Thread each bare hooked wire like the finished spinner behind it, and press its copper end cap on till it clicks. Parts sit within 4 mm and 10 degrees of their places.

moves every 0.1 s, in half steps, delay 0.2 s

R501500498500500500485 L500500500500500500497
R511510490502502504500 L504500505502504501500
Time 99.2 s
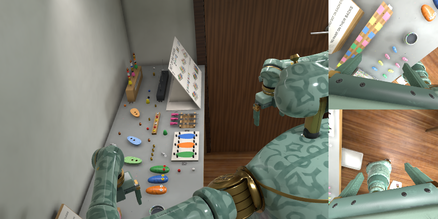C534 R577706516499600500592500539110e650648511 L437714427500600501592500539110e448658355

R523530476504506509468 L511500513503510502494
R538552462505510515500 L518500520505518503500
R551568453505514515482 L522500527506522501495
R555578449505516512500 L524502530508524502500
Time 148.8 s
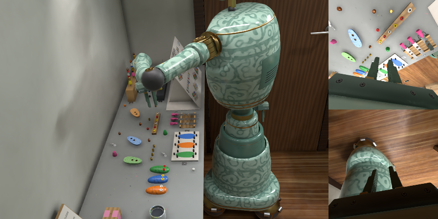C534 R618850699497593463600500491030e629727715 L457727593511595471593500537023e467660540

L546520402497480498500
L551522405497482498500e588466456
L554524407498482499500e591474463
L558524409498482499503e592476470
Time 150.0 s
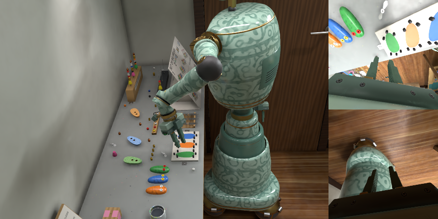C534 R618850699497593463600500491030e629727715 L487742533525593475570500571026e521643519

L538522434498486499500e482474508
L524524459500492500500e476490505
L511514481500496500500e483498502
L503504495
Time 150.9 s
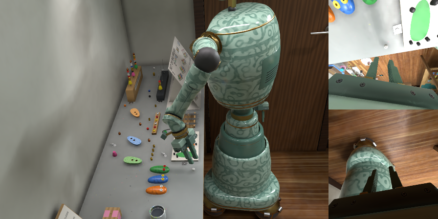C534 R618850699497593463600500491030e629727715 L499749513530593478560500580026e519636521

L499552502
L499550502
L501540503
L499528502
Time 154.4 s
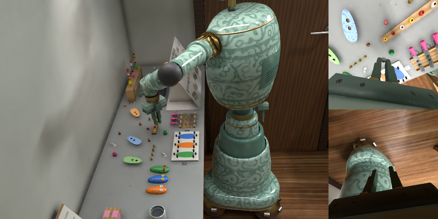C534 R618850699497593463600500491030e629727715 L460743582504600494583500555011e483651529

L483480604498520499500
L493478603495520497500
L504476600492520498500
L511474599490522497500
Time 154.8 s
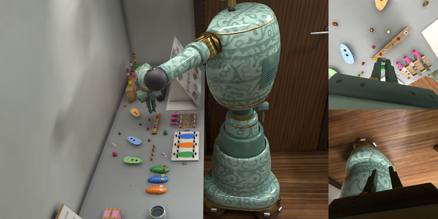C534 R618850699497593463600500491030e629727715 L454740603503600495590500543011e468661540

L516474600489522496500
L513474600488522497500e443520622
L514472599488522497500
L514470599488522497500
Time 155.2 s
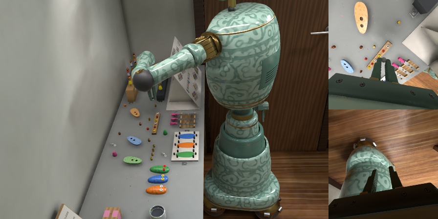C534 R618850699497593463600500491030e629727715 L456735622504599488595500531011e454671560

L516472600488522497500
L516472600487522499500
L514472599487522499500
L514472599488522500500
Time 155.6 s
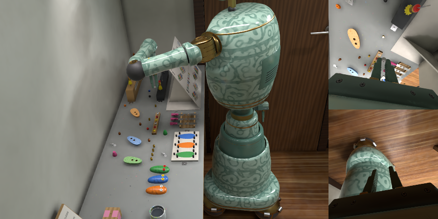C534 R618850699497593463600500491030e629727716 L459730643504598478599500515011e446671587

L515474597488522500500
L514476591488522500500
L510490571493516500500
L507504543496510502500e519510551
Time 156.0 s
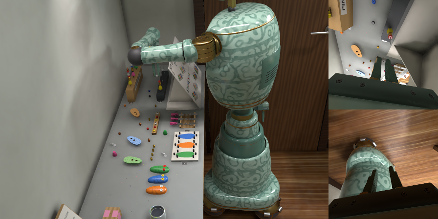C534 R618850699497593463600500491030e629727716 L463723666499594467600500497011e447666614

L502510520
L500506507500502500500
hold
hold
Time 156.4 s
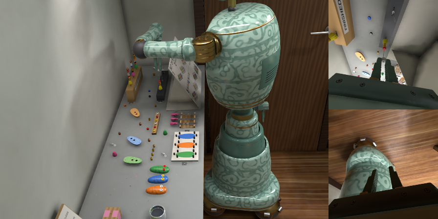C534 R618850699497593463600500491030e629727716 L465723676496593463599500489011e451666627

hold
L500500488
L500502477
L499504478
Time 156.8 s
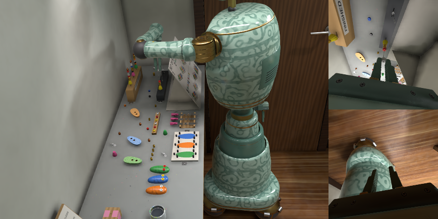C534 R618850699497593463600500491030e629727716 L464723677495593463599500488011e451666627

L499506486
L501506494
L501506498
L501506498
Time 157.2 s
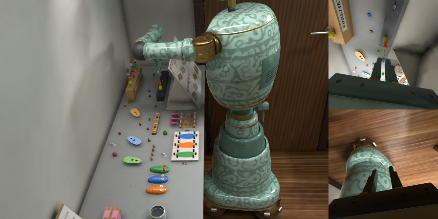C534 R618850699497593463600500491030e629727716 L464724673495593463599500488011e450666623

L500508500
L500512500
L500512500
L501508498
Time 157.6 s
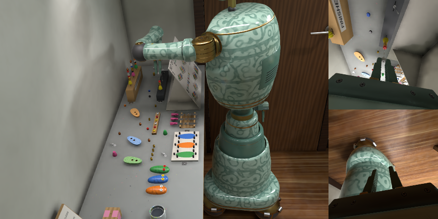C534 R618850699497593463600500491030e629727716 L464726673496593463599500488011e450667623

hold
hold
L499498497
L500488500
L500480512
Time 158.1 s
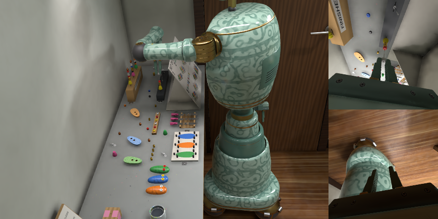C534 R618850699497593463600500491030e629727715 L464726673495593463599500488011e450668623

L502482524
L502490520
L501496510
hold
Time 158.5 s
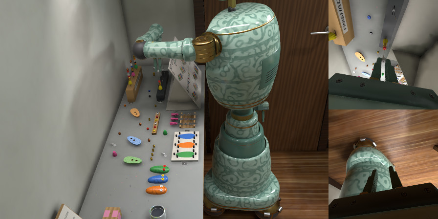C534 R618850699497593463600500491030e629727716 L464724676496593463599500488011e451666626

L500498500
hold
hold
L500500488
L499502478
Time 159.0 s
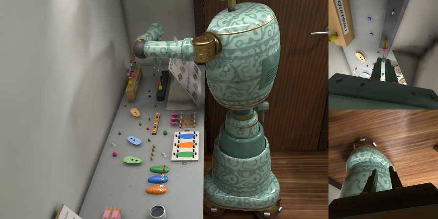C534 R618850699497593463600500491030e629727716 L464723677496593463599500488011e451665627

L499504478
L499506486
L501506494498500499500
L501506498
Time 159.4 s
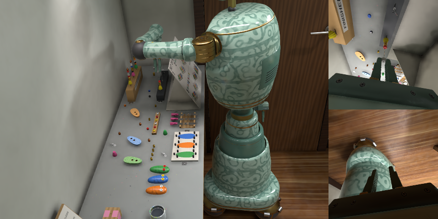C534 R618850699497593463600500491030e629727716 L464724674495593463599500488011e450665624

L500508500
L500508500
L500510500
L500512500
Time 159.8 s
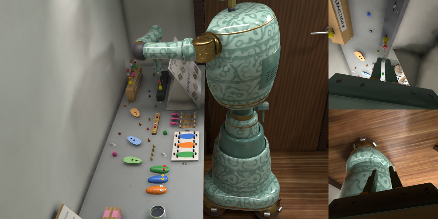C534 R618850699497593463600500491030e629727716 L464725673496593462599500488011e450666624

hold
hold
hold
hold
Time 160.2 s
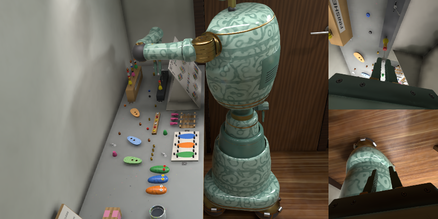C534 R618850699497593463600500491030e629727716 L464727673496593462599500488011e450668624

L501518498
L501538498e505536499
L501542498e505542499
L500534500502500501512
L500520500
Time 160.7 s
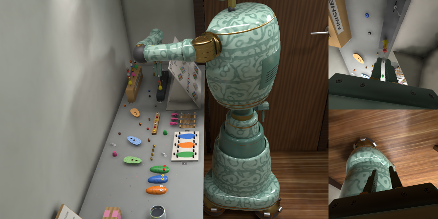C534 R618850699497593463600500491030e629727715 L464731673496593462599500488011e451671623

hold
hold
hold
hold
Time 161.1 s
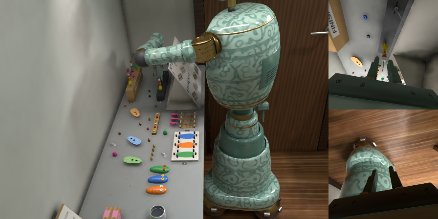C534 R618850699497593463600500491030e629727716 L464736673496593463599500488023e451676623

L501472498
L500448493
L491446464503496499500
L481464433505490499500
L474482410507488500500
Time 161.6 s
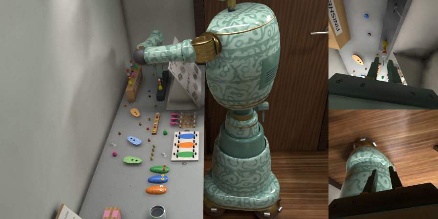C534 R618850699497593463600500491030e629727716 L464731673495593463599500488023e450671623

L472496401507486500500e483504386
L474504397507486500500
L477508396507486500500
L484510396507486500500
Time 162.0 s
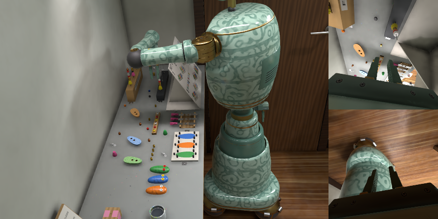C534 R618850699497593463600500491030e629727716 L460726659498594467600501495023e445668603

L490512394507486500500
L496514396507486500500
L500516396507486500500
L507520397507486500500
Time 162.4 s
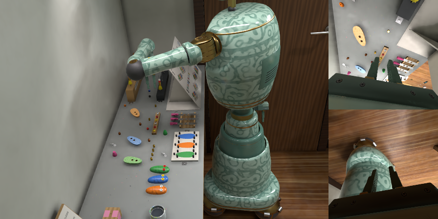C534 R618850699497593463600500491030e629727715 L455728635501597474600500506023e447669577

L511522398509486501500
L516522398508486502500
L516522398508486502500
L517524399506486501500
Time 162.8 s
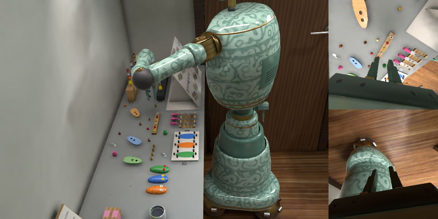C534 R618850699497593463600500491030e629727715 L456732613503598480599500516023e457667553

L517524399506486501500
L517522399508486502500
L517522399508486502500
L516522401508486502500e592460454
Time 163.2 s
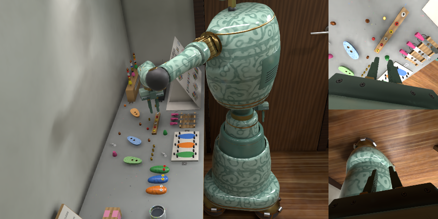C534 R618850699497593463600500491030e629727715 L459737592504599486597500526023e474657534

L515524400508486502500e589468462
L515522400510486503500e590474469
L517522399508486502500e583478477
L516522401507488504500e575486483
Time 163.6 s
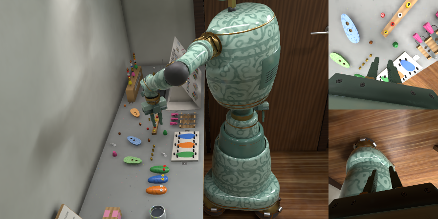C534 R618850699497593463600500491030e629727716 L462742571503600493593500536023e493648524

L515522407507488504500e563492488
L512524428505490503500e542500492
L508524454502494501500e519508495
L502514480
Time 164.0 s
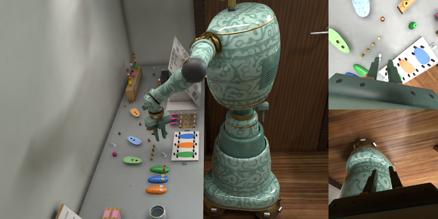C534 R618850699497593463600500491030e629727715 L465747550501600499590500544023e509644520

hold
L500500500500500500500
hold
hold
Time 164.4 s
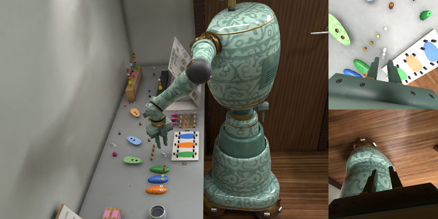C534 R618850699497593463600500491030e629727715 L465751544500600500588500547023e511645519

hold
L501520503500498500500
L501540503
L499550502500496500500
L501548503e473530503
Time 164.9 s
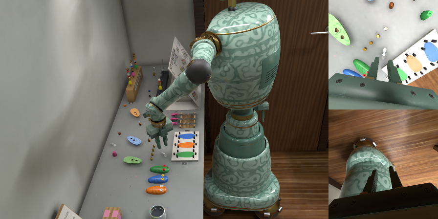C534 R618850699497593463600500491030e629727715 L466752544500600500588500547023e511646519

L502538501e483526502
L502526501
L500516500
L500508500
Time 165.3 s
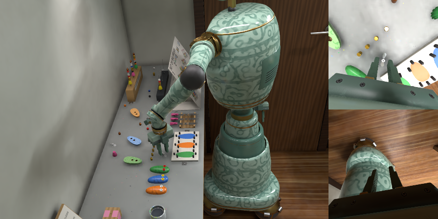C534 R618850699497593463600500491030e629727716 L466762544500600500587500549023e505652519

L500502500
hold
hold
hold
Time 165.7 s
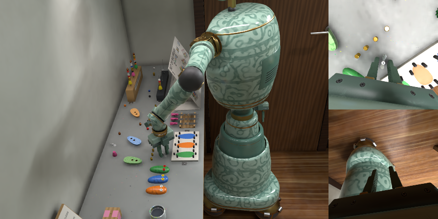C534 R618850699497593463600500491030e629727716 L466764545500600500587500549023e504653520

L500500500500500500477
hold
hold
hold
hold
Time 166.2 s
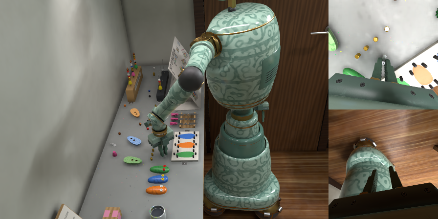C534 R618850699497593463600500491030e629727716 L466764545500600500587500549009e504653520

hold
L500472500
L500442504
L498424524500502500500e532464498
L492424549500506500500e515472502
L486442575500510500500e485486505
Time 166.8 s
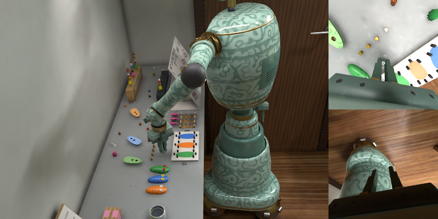C534 R618850699497593463600500491030e629727716 L465759545500600500587500549009e506649519

L483460597500514500500e455500510
L481470607500514500500e439512513
L481472607500514500500e429518519
L481472607502516501500e426524524
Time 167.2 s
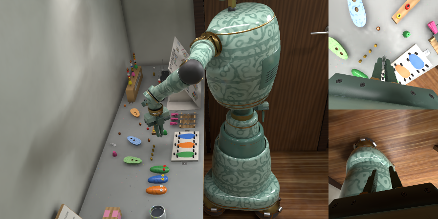C534 R618850699497593463600500491030e629727715 L463745562500600499591500542009e505646520

L481472607503516499500e424528527
L482474606501514498500e419536536
L481472607500514500500
L480472606500514500500
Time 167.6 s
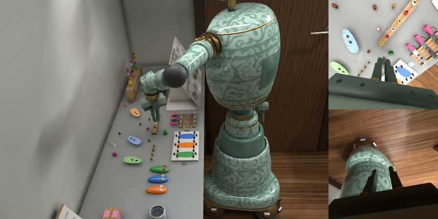C534 R618850699497593463600500491030e629727716 L460740581500600500594500533009e489651525

L482472606502516501500
L482474606502516501500
L482472606500514500500
L484474607500514500500
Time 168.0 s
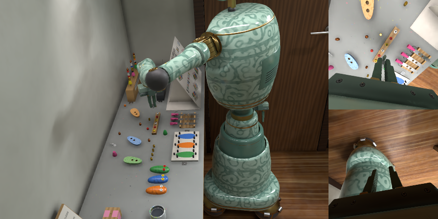C534 R618850699497593463600500491030e630727716 L456734607500600500598500521009e471659536

L489474607502514501500e436522594
L496476606502514501500
L500476607500514500500
L507482606500516500500
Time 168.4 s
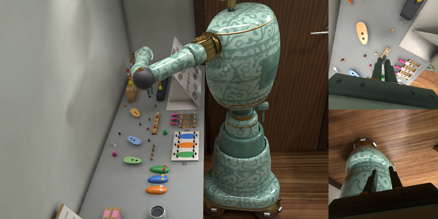C534 R618850699497593463600500491030e629727716 L453728629500600500599500511009e456666554

L513482609502516501500
L521484607502514501500
L525486605502514501500
L527488604502514501500
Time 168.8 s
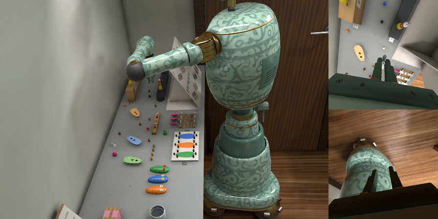C534 R618850699497593463600500491030e629727715 L455724652500600500600500500009e447669577

L528492599502514501500
L521502575500510500500
L513512545500506500500
L507512520
